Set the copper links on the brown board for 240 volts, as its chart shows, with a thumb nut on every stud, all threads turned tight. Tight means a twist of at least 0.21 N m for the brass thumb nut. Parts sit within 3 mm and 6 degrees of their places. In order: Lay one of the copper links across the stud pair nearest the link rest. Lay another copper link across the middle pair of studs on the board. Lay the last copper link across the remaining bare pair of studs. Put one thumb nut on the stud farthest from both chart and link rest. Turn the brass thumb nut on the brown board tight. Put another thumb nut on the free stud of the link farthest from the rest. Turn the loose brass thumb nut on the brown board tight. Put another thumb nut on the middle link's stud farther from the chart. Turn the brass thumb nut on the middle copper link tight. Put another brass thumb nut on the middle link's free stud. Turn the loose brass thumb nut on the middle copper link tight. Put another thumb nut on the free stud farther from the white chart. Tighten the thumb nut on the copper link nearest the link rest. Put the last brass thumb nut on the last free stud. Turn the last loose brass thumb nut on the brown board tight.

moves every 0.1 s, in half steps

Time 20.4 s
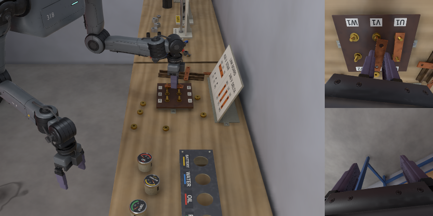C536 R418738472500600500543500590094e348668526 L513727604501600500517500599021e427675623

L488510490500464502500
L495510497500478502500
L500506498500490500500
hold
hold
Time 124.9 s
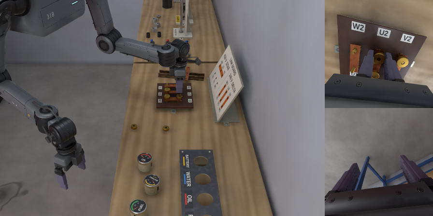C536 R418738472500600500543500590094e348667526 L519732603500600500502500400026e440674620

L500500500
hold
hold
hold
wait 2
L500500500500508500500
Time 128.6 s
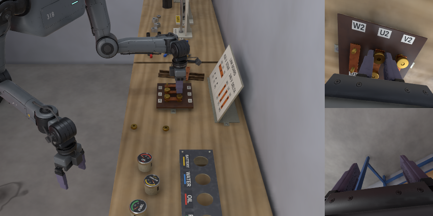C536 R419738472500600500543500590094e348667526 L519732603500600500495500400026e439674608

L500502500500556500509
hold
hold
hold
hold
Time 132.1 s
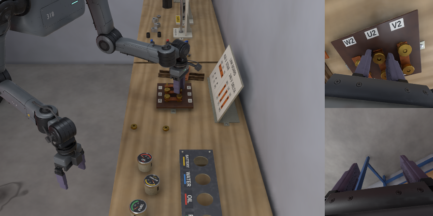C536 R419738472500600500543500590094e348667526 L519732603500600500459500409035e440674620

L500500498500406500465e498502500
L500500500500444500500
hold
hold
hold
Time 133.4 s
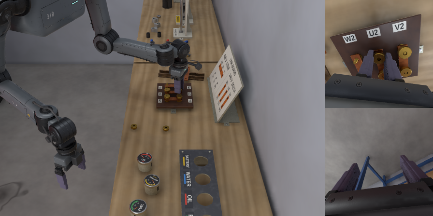C536 R419738472500600500543500590094e348667526 L519732603500600500449500414027e436675619

L500500500500618500500
L500500500500618500500
L500500500500618500500
L500500500500616500500
L500500500500616500500
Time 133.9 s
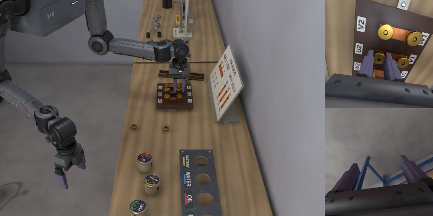C536 R419738472500600500543500590094e348667526 L519732603500600500400500509027e431675618

L500500500500618500500
L500500500500618500500
L500500500500618500500
L500500500500618500500
L500500500500616500500
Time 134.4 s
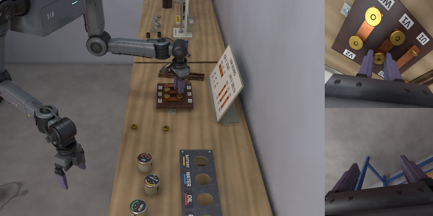C536 R419738472500600500543500590094e348667526 L519732603500600500455500589027e429675615

L500500500500616500500
L500500500500618500500
L500500500500618500500
L500500500500618500500
L500500500500618500500
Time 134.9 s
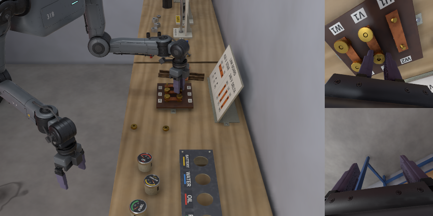C536 R419738472500600500543500590094e348667526 L519732603500600500560500580027e431675613

L500500500500618500500
L500500502500616500500e526498487
L500500502500616500500
L500500502500618500500
L500500502500618500500
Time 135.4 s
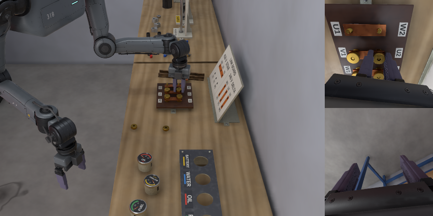C536 R419738472500600500543500590094e348667526 L519732603500600500595500470027e437674609

L500500502500616500500e514498497
L500500502502616500500e501500504
L500500502500618498500e498502502
L500500502500616500500e498500500
L500500502500608500500e500500502
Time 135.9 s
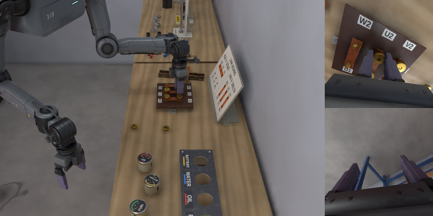C536 R419738472500600500543500590094e348667526 L519732603500600500515500401027e439674609

L500500502500594500510e500500502
L500500500500556500508
L500500500500518500500
hold
L500500500500492500500
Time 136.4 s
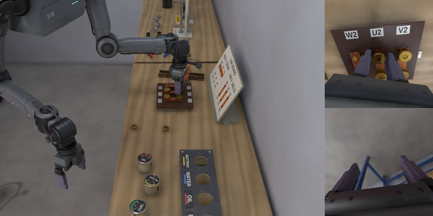C536 R419738472500600500543500590094e348667526 L519732603500600500471500404037e439674609

L500500500500454500500
L500500500500412500500
L500500500500390500500
L500500500500384500500
L500498500502384500500
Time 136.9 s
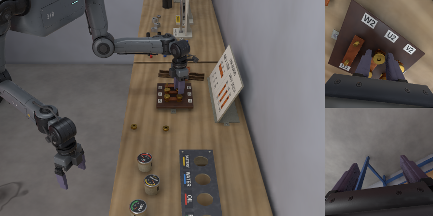C536 R419738472500600500543500590094e348667526 L519732603500600500547500412035e434675610

L500500500502382500500
L500500500500382498500
L500500500500382498500
L500500500500382500500
L500500500500384500500
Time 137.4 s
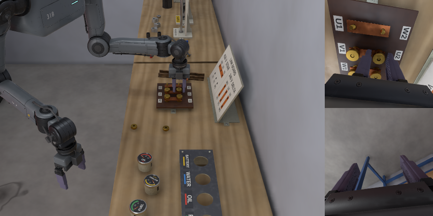C536 R418738472500600500543500590094e348667526 L519732603500600500600500505035e430675613

L500500500500384500500
L500500500500382500500
L500500500500382500500
L500500500500384500500
L500500500500384500500
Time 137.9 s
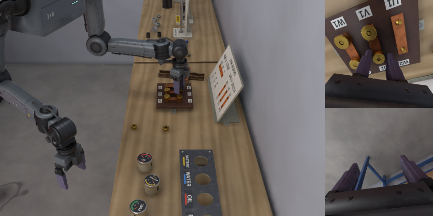C536 R419738472500600500543500590094e348667526 L519732603500600500540500592035e429675616

L500500500500382500500
L500500500500382500500
L500500500500382500500
L500500500500384500500
L502500500500384500500
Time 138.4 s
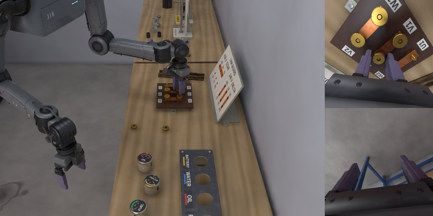C536 R419738472500600500543500590094e348667526 L519732603500600500435500576035e432675618

L502500500500382500500
L500500500500382500500e532498506
L500500500500382500500
L500500500498384500500
L500500500500384500500e513498503
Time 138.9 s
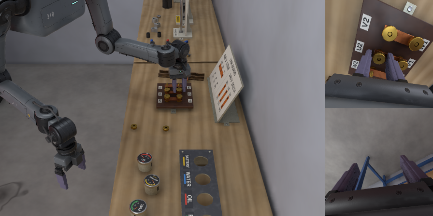C536 R419738472500600500543500590094e348667526 L519732603500600500403500474035e440674619

L500500500500384502500e503500505
L498500502500382502500e501500504
L500500502500382500500e500500500
L500500500500392500500e500500498
L500500498500408500465e498500498
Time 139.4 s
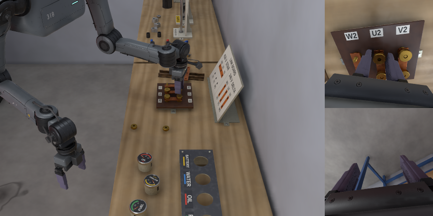C536 R419738472500600500543500590094e348667526 L519732603500600500478500403035e440674619

L500500500500444500500
hold
L500500500
hold
hold
L500500500500546500500
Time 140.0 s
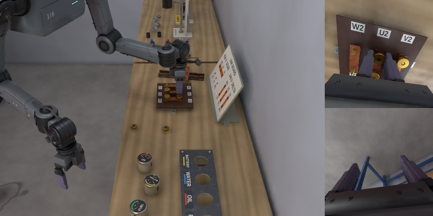C536 R419738472500600500543500590094e348667526 L519732603500600500502500400027e440674619

L500500500500592500500
L500500500500612500500
L500500500500616500500
L500500502500616500500
L500500502500616498500
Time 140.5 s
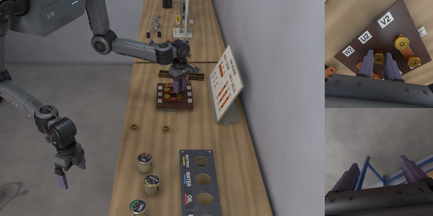C536 R418738472500600500543500590094e348667526 L519732603499600500417500444027e434675618

L500500502500618498500
L500500502500618500500
L500500502500616500500
L500500502500616500500
L500500502500616500500
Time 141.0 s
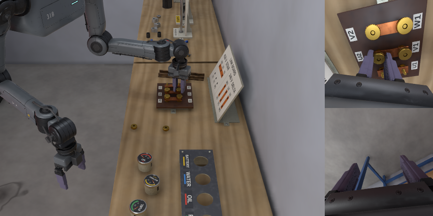C536 R418738472500600500543500590094e348667526 L519732603500600500413500548027e430675616

L500500502500616500500
L500500502500616498500
L502500502500618498500
L502500502500618500500
L502500502500616500500
